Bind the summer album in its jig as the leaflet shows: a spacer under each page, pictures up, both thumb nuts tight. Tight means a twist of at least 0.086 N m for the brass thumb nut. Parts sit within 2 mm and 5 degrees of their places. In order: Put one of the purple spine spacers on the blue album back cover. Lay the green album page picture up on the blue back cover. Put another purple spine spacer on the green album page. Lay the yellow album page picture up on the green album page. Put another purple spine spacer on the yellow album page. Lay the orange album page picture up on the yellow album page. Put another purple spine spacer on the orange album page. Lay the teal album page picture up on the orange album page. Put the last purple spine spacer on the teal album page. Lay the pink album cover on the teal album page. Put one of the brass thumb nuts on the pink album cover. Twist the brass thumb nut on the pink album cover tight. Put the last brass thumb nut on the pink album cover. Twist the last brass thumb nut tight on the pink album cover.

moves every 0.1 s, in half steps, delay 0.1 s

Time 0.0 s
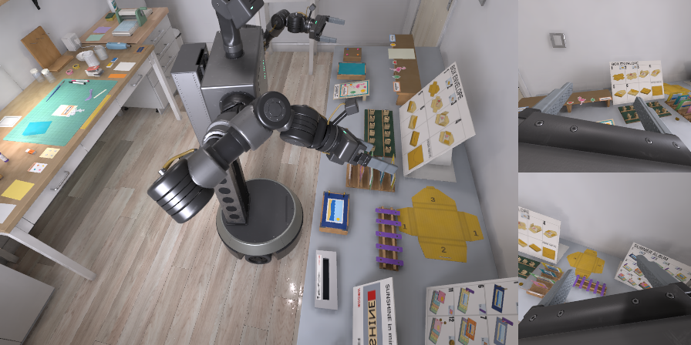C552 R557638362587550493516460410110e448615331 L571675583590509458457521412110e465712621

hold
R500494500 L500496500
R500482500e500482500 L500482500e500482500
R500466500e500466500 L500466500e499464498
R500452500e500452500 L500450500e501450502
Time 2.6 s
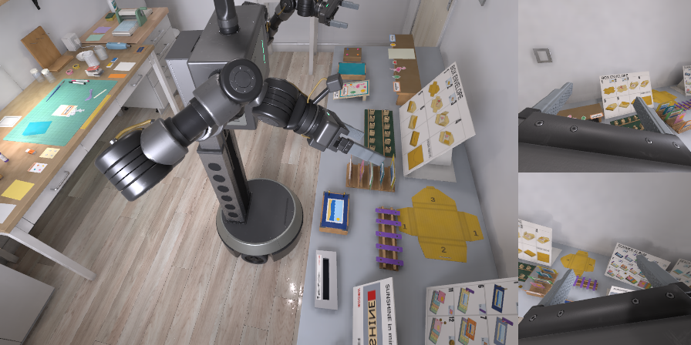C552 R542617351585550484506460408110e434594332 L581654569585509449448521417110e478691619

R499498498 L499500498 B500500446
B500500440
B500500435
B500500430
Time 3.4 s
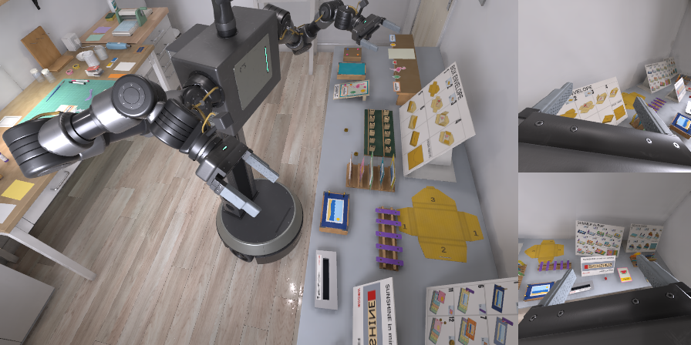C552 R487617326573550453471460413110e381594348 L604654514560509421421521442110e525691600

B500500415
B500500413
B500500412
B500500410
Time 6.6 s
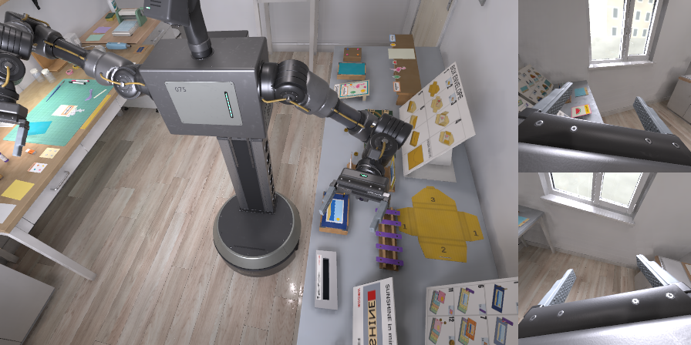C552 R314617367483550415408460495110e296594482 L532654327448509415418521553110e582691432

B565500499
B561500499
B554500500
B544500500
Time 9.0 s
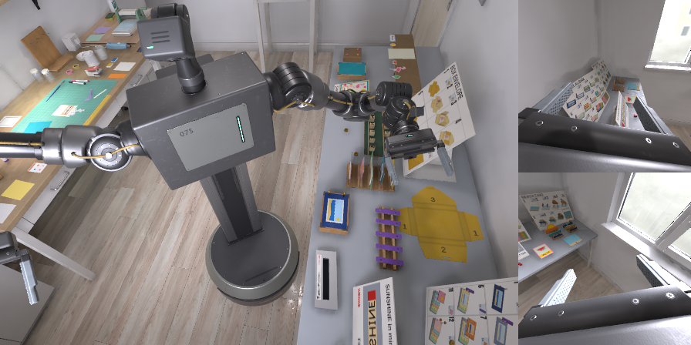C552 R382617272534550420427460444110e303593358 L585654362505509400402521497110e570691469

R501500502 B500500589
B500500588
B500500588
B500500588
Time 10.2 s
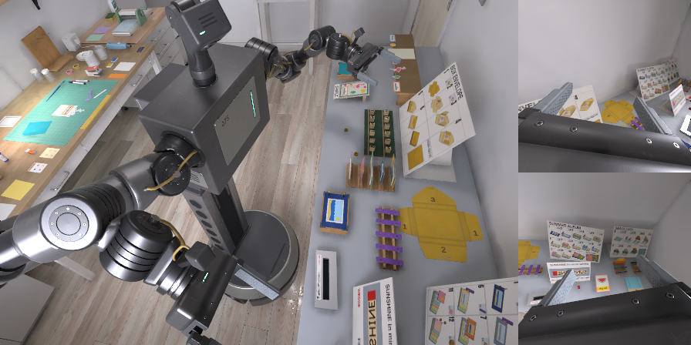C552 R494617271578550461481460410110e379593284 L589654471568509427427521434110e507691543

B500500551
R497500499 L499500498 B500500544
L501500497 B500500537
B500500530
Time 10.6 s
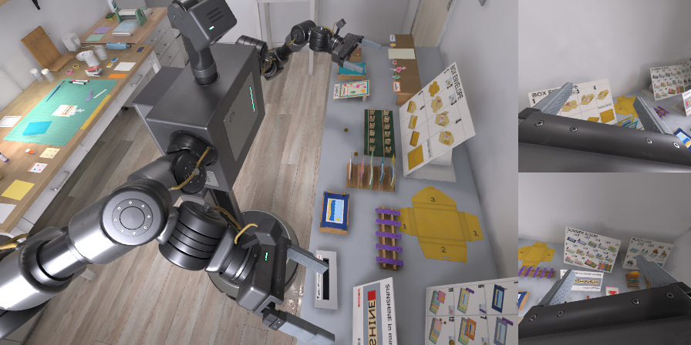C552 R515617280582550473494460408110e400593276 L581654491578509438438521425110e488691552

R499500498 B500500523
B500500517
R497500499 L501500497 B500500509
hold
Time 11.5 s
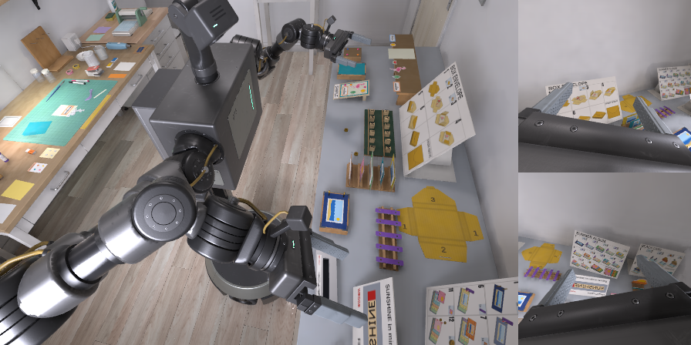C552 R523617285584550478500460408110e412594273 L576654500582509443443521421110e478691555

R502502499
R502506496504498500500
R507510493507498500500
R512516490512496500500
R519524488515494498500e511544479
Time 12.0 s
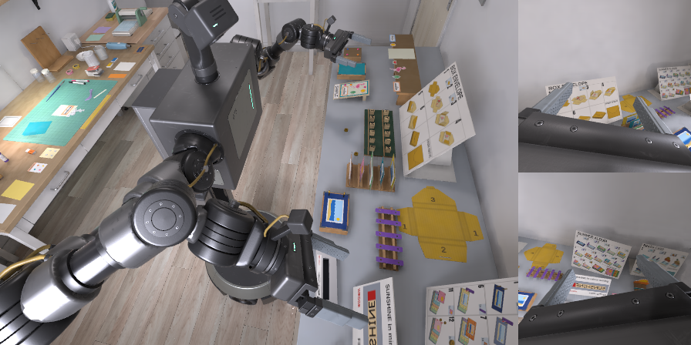C552 R524618284584550480500463407110e412596272 L576654500582509443443521421110e478691555

R526532488519492497500
R531538490521490496500
R541544493524486497500e533580470
R548550498526484496500e540586473
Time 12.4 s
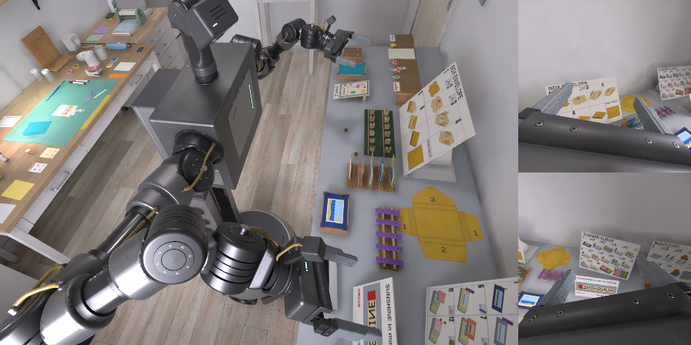C552 R529624282586551491505475403110e416608267 L576654500582509443443521421110e478691555

R558556506527482497500e551592473
R569562520528478496500e568604476
R581568532528474496500e580604481
R591570547527470495500e592600489
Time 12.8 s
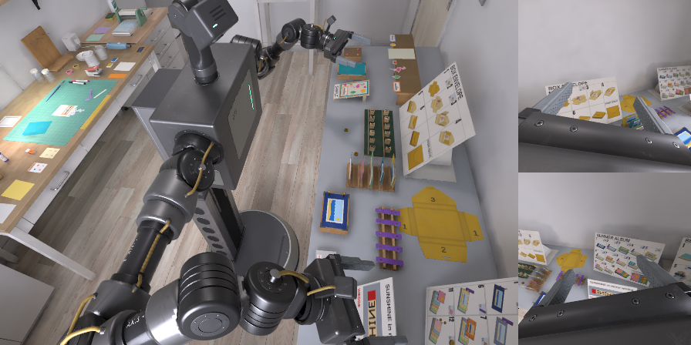C552 R540635284587549512517493402110e426626261 L576654500582509443443521421110e478691555

R600568565525468494500e603596499
R604570583522466493500e612594510
R605580599518464496500e622584520
R603604615513462501500e626574532
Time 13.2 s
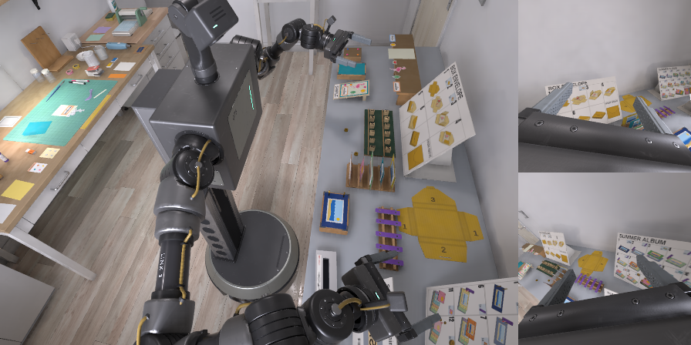C552 R559649296582541539539509408110e447646261 L576654499582509443443521421110e479691555

R594626627505460508500e631564543
R584632641501460509500e630554553
R571628651496458509500e629542563
R556622661493458507500e625532570
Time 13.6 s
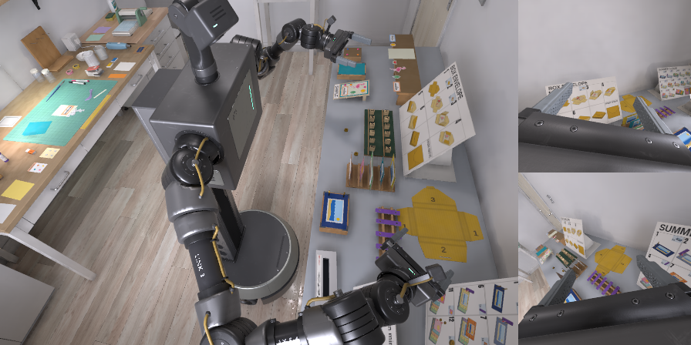C552 R579672321566541563562516424110e473659270 L576654500582509443443521421110e478691555

R541610659488458503500e618520575
R528602650485460502500e606512578
R516592639482460502500e599500579
R508580622480462498500e587496578
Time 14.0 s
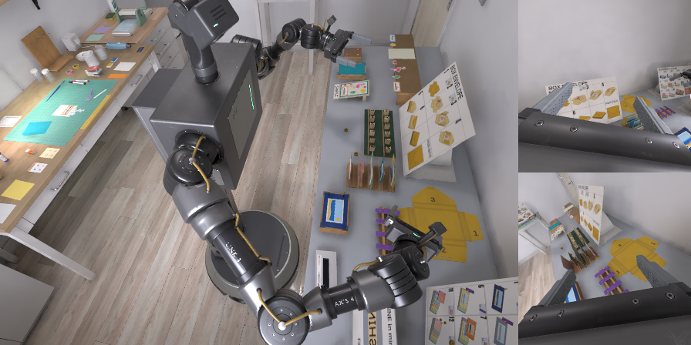C552 R588695354543548576582514445110e497664285 L576654500582509443443521421110e478691555

R503568607481466496500e575492574
R498560591483470496500e561492568
R497550578483474496500e554488563
R497540559485478495500e542488552
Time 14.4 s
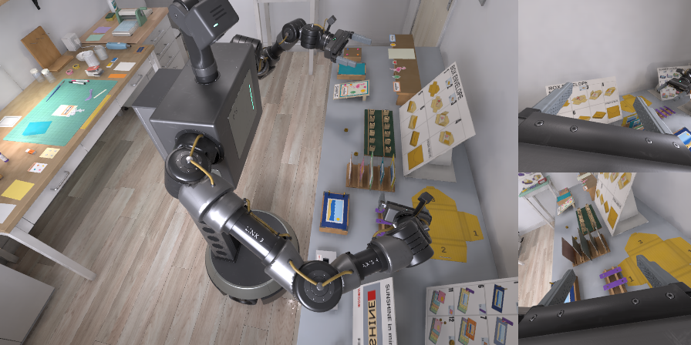C552 R589710377525557578594506466110e513663300 L576654500582509443443521421110e478691555

R499528543488482496500
R496522531491486496500
R498512520493490497500
R498506508
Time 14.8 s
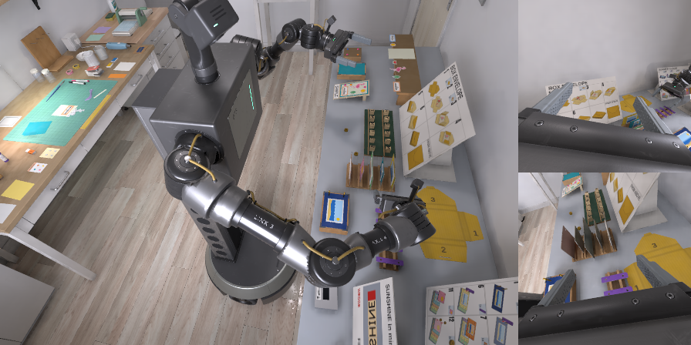C552 R588717387516563576598501479110e520661310 L576654500582509443443521421110e478691555

hold
hold
R500500500
hold
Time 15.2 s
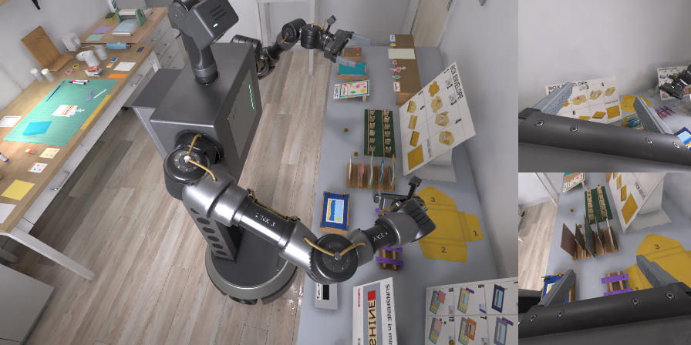C552 R588717388515564575598500480110e521661311 L576654500582509443443521421110e478691555

hold
R500502500500500500488 L499502498500502500460
R500514500 L498512489504506502460
R500532500 L495526477506514506460
R500558500 L491548459514526510460
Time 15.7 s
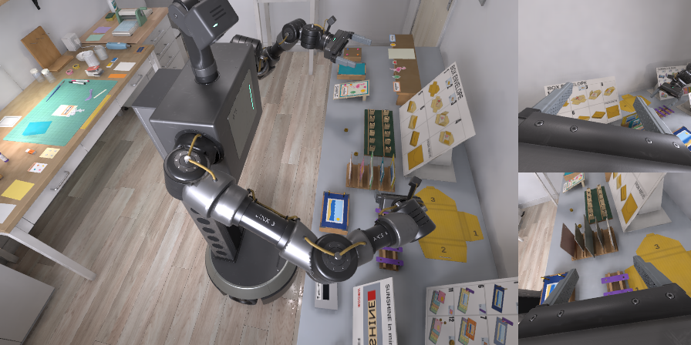C552 R588718388515564575598500480098e521661311 L576655499581509442441521422108e479691555

R502578499 L488568444518536514460
R508588497 L486582433522542517460
R511584495 L484588430522546519460
R511564495 L484588430522546519472
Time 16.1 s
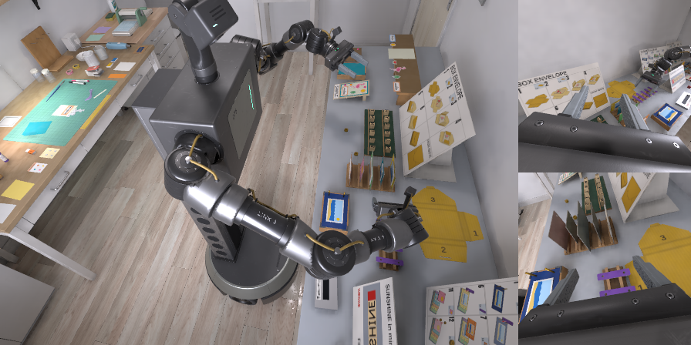C552 R589733388515564575598500481098e521667317 L574668489564524427424523440050e483686558

R508546497 L482588431524546520500
R504520500 L479588433524546520500
R502506499 L478586436523548518500e595472483
L478588436523548518500
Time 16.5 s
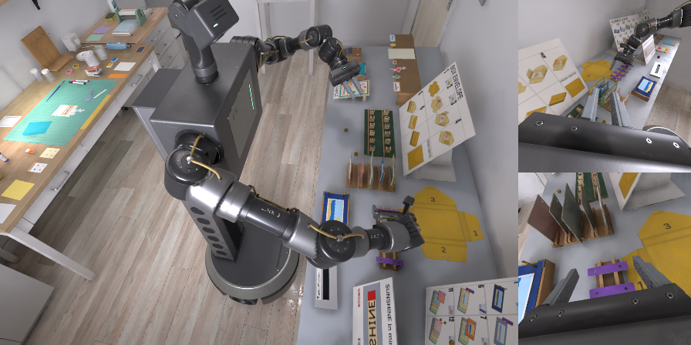C552 R591742387515564575598500481098e523670324 L571685475534543416406518471022e497677561

L480588435523548518500e609486452
L483588440523544518500e607480449
R500500500 L487590445522542517500e601480443
L493592459517530513500e576484452
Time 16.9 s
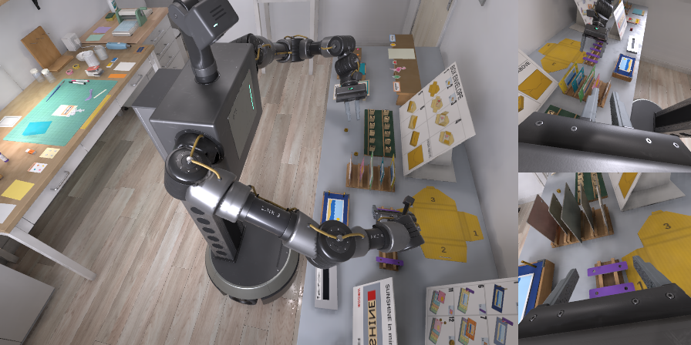C552 R591742387515564575598500480098e523670324 L567704461500558419400507505022e518675552

L501588476511518507500e550486466
L505570490e522498482
L505548497
L503526501
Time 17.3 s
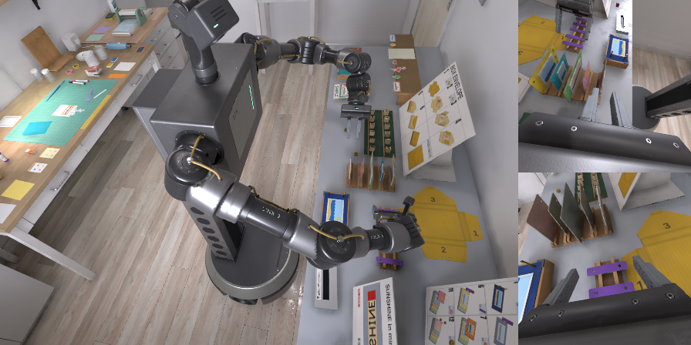C552 R591743387515564575598500480098e523670324 L567720455484564425402500521022e529673545

hold
hold
hold
hold
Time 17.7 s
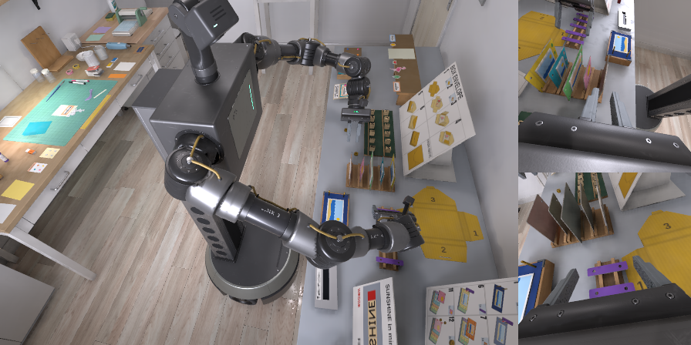C552 R591743387515564575598500480098e523670324 L568724455485564425402500520022e529674544

R501506506 L512500497
R504514514500502500500 L530502491
R504524518 L555504482501502502500
R504528518498502501500 L575506476e562480445
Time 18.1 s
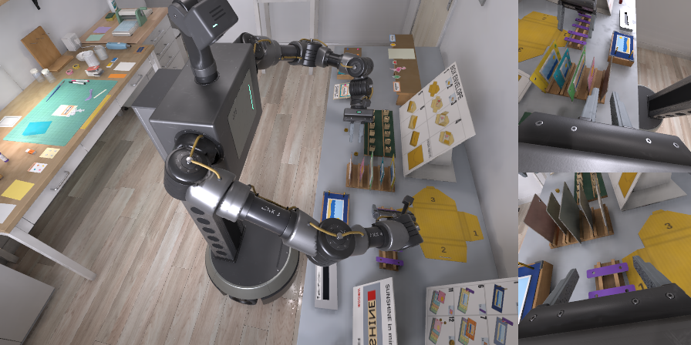C552 R591744389516564575598500480098e523671326 L571724454484564425402500521022e531674542

R502528511 L583514471e568468439
R500522504 L579522472e561472436
L547534473
R500502500 L516542476
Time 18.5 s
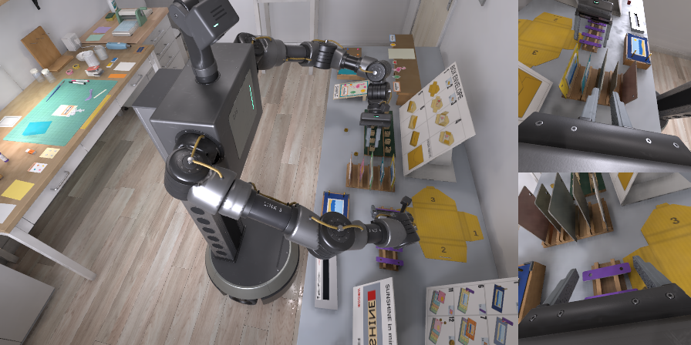C552 R592749391516565575598500479098e524673331 L587728449483564425402499521022e544669530

L496538479
L494526483
L497512488
hold
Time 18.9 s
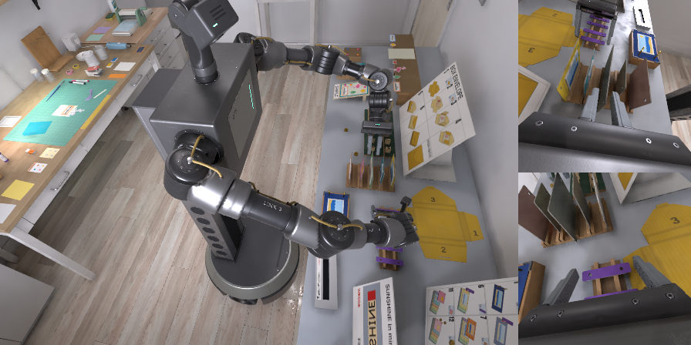C552 R592749391516565575598500479098e524673332 L587734445483564425402500521022e546672524

hold
hold
R500500500500500500483 L498500501500500500478
hold
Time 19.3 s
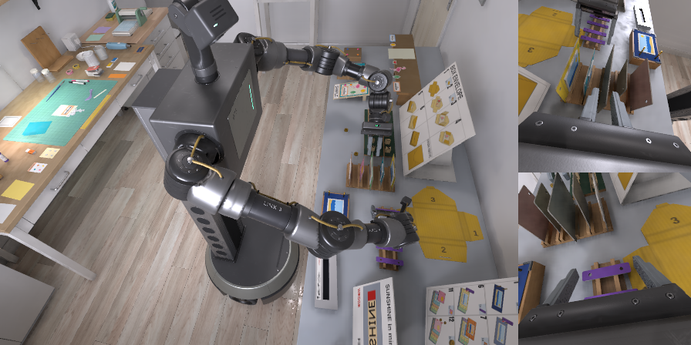C552 R592749391516565575598500479098e524673332 L587734445484564425402500521022e546672524

hold
hold
hold
R497500499500500500495
hold
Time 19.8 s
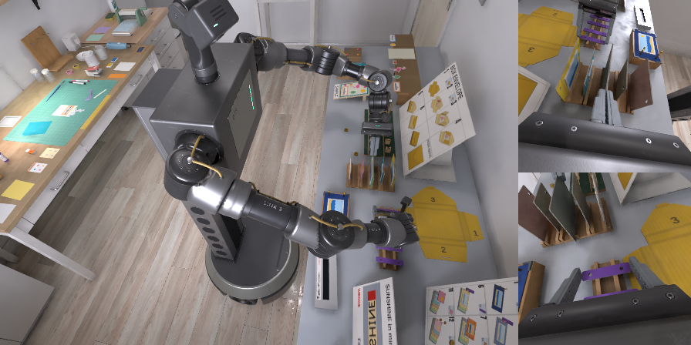C552 R592749391516565575598500479085e524673332 L587735445484565425402500521002e546673524

hold
R500500500
hold
hold
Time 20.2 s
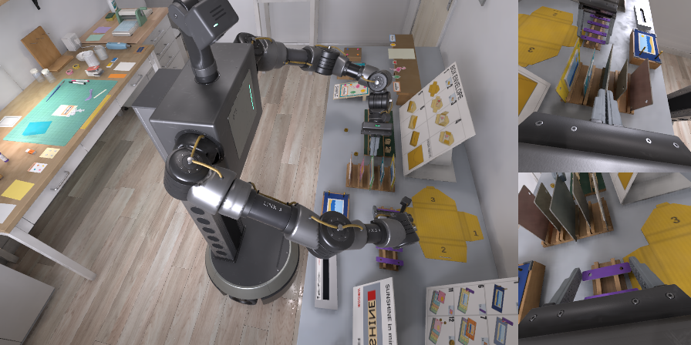C552 R591749391516565575598501479085e524673332 L587735445484565425402500521002e545673524

hold
hold
L498498501
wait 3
R500482500 L498484501
R498460501 L498464501
R496428500 L498436501
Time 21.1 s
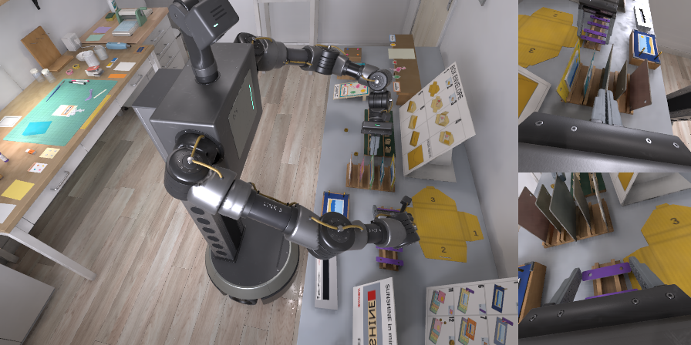C552 R592748391516565575598500479085e524673331 L587733445484565425402500521002e545672525

R482412502 L499416498
R449426509 L496398498499500503500
R414454517 L488398500499498510500e509448525
R391484521 L466428502502494529500e506456520
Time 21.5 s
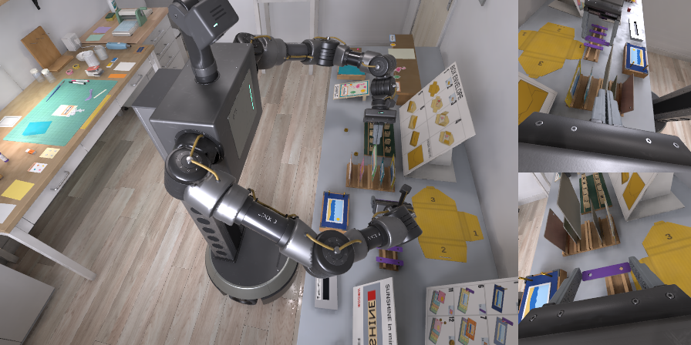C552 R585733392516565574598500479085e521669317 L587715445483564425402498521002e546666529

R383498524502498499500 L442468506504490547500e501474516
R382506527 L429500507504488559500e493496511
R384510526 L428512510505488561500e492504510
R393508525503500501500 L430516509505488561500
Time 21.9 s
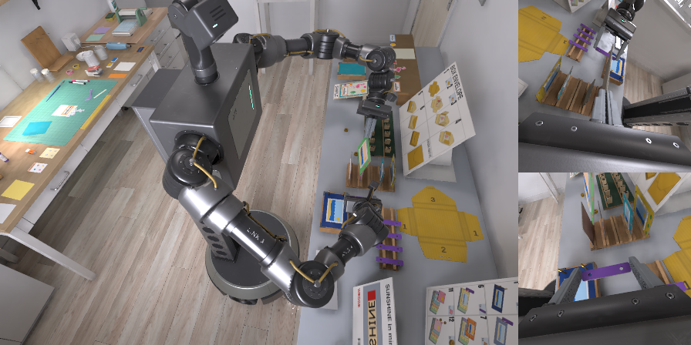C552 R562732397516565574598499479085e508676303 L575709446468558425407466513002e546660533

R408508520 L430516506505488561500e486520509
R437508516 L429514507505488561500e484520512
R465508515 L430514509505488561500
L436512507503488557500
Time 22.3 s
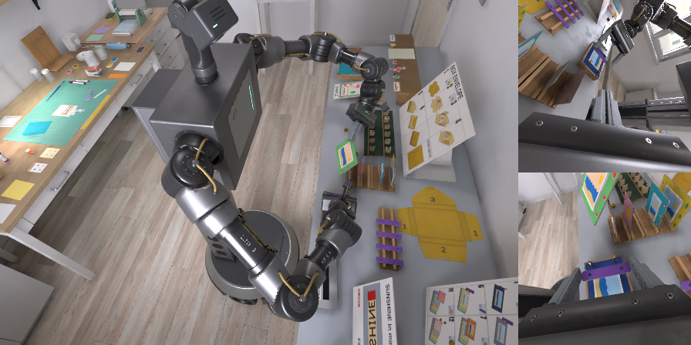C552 R546734400517564575598499479085e499682298 L561712447453544424428430504002e543664535

L440512507502490553500
R501500502 L455508504502492541500
L471504502503496527500
L484502501501498513500
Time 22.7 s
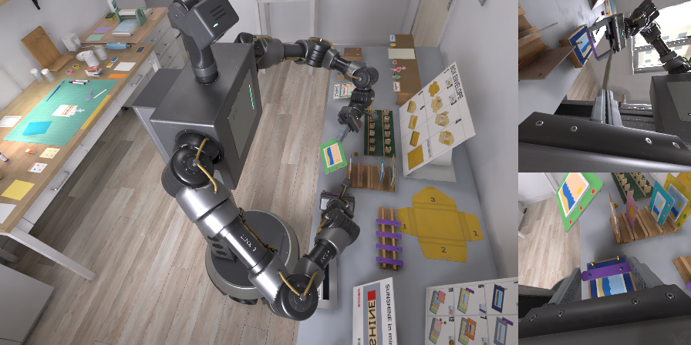C552 R545734401516564575598500479085e499682298 L551714448446529421455411498002e538670537

hold
hold
hold
R503502512
R506504525
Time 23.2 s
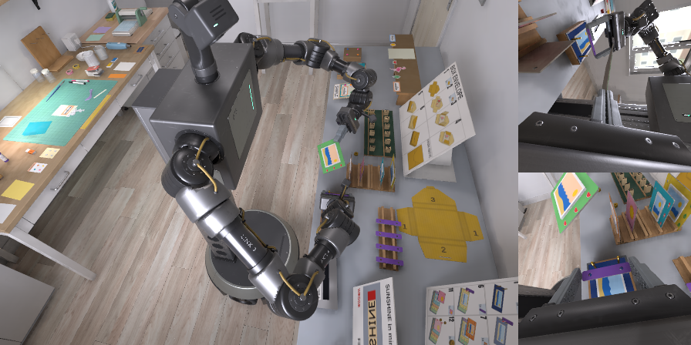C552 R545734401516564575598500479085e499682298 L549715449446527421458409498002e537671537

R508506535
R508506535498500501500
R506506525
R502504511
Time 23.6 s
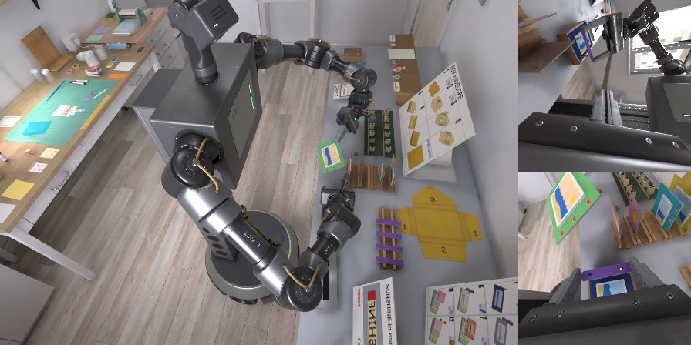C552 R547736408516564575598500479085e502684303 L549715449446527421458409498002e537671537

R499506503
R500508500
R500510500
R500512500
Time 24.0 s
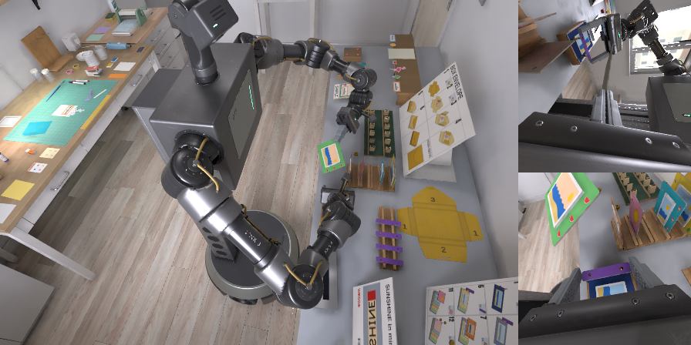C552 R547737409516565575598500479085e502685305 L549715448446527421458409498002e537671537

R500518500
R500524500
R499528498
R499528498
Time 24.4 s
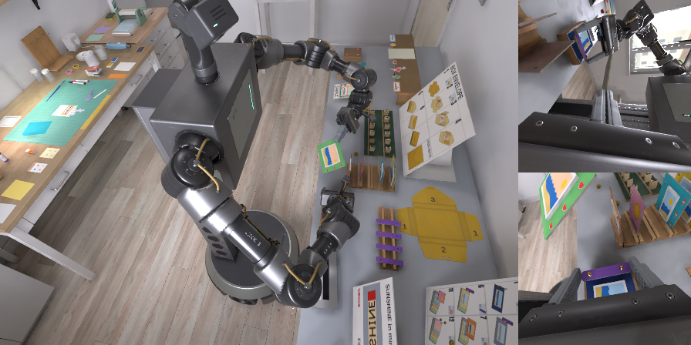C552 R547741409516565575598500479085e502686305 L549715449446527421458409498002e537671537

R500518500
R500506500500500500514
R500500500500500500513
hold
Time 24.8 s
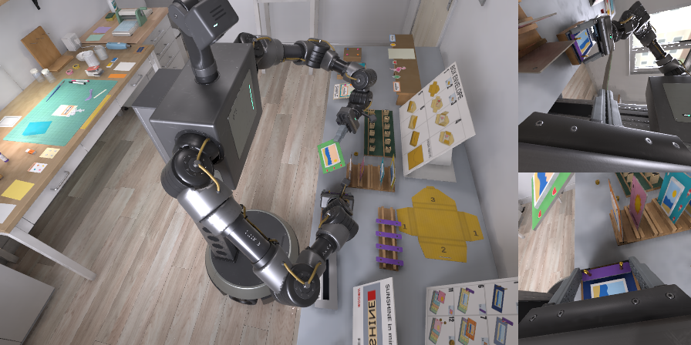C552 R547744409516564575598500479085e501688306 L549715449446527421458409498002e537671537

hold
hold
hold
R500486500
R499470498
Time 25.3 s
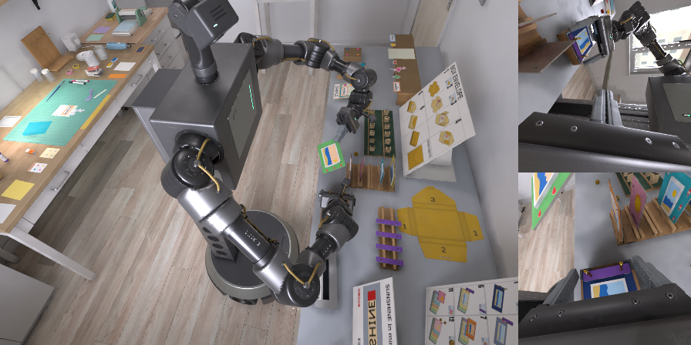C552 R547744409516565575598500479098e501688306 L549715449446527421458409498002e537671537

R499446494500498496500
R497430483499494491500
R494422464499488479500
R490422447498480471500 L500500496
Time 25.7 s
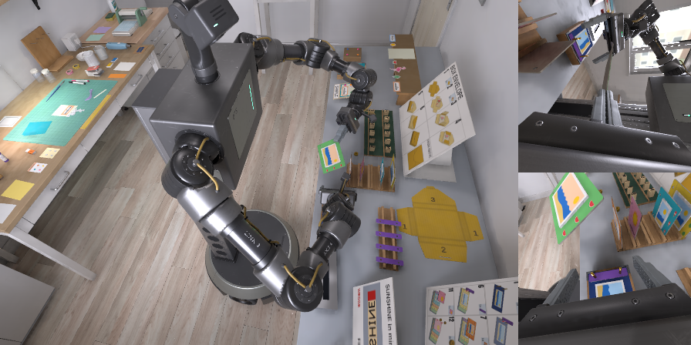C552 R546733406517564575598496482098e502684303 L549715449446527421458409498002e537671537

R487422437498476463500 L500500481
R486424436498476463500 L501498464
R488432439498478463500 L503498437
R490442447497480469500 L505500414
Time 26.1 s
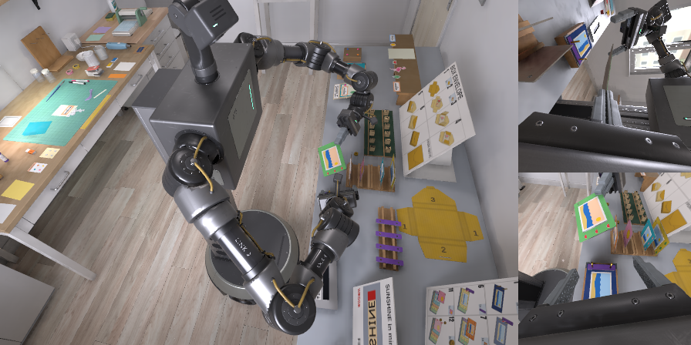C552 R544717394521561577596471497098e497674290 L550715444446527421458409498002e538673535

R493468462499486479500 L505502395
R497490476500492488500 L506500390
L507500387
L508500389
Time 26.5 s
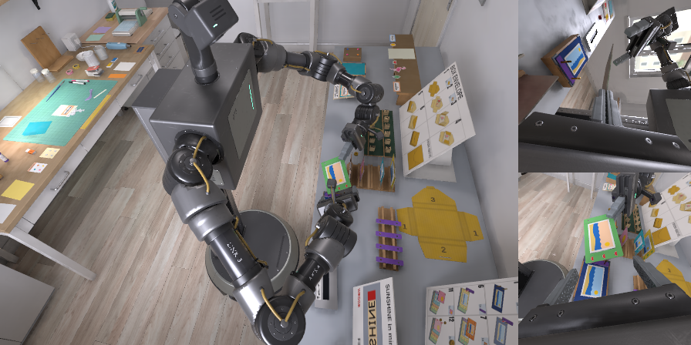C552 R543711387522558578591458506098e491668282 L551715423445527421458409498002e543678523

R499500503500500500500 L506500393499498498500
L505500402
L503500425
L503498448
